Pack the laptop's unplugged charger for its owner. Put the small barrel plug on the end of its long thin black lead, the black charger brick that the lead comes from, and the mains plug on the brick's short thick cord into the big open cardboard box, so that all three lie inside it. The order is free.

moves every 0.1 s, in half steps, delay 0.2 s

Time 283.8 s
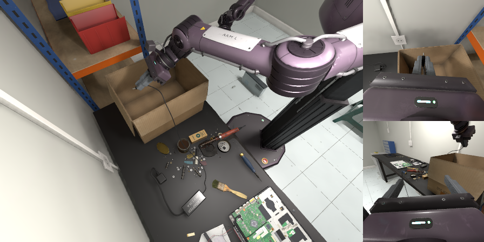C562 R553640427479507402403486520110e626572501 L459623352425559469462500593009e556559311

L505590503506488488500
L506576496505490489500
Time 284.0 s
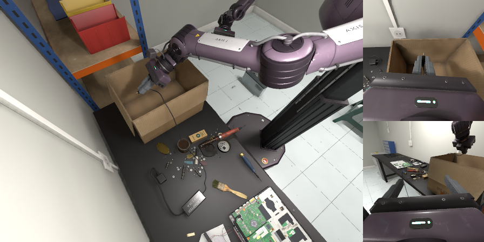C562 R553640427479507402403486520110e626572501 L458637355429561464455500589009e557566324

L507560495506494492500
L505548494505498494500
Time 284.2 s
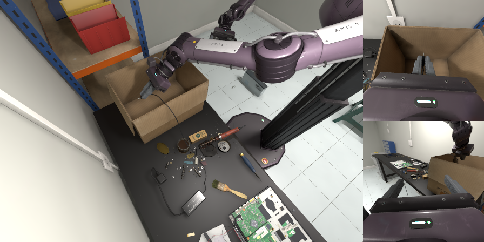C562 R553640427479507402403486520110e626572501 L458645355433564463452500588009e557568328

L504540496502498496500
L506528496501500498500
